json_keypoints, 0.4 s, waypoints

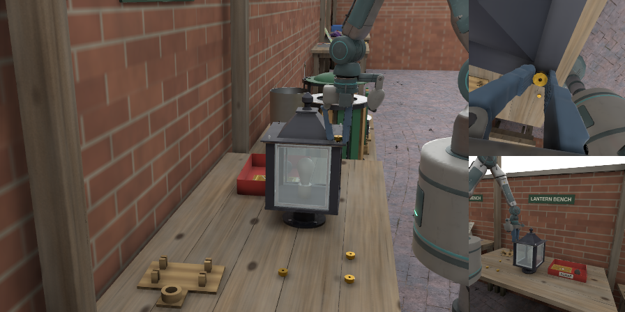R 387 -169 304, 1 -1 -100, -98 -18 -1, 22. Base. Camera 169 1271 684, 34 -90 -29, -94 -35 -1
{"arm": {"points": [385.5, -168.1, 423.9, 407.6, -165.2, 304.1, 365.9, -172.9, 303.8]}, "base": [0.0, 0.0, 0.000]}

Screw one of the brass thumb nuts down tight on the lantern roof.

{"arm": {"points": [389.2, -157.8, 424.7, 403.2, -172.0, 304.8, 376.3, -144.5, 304.6]}, "base": [0.0, 0.1, 0.000]}
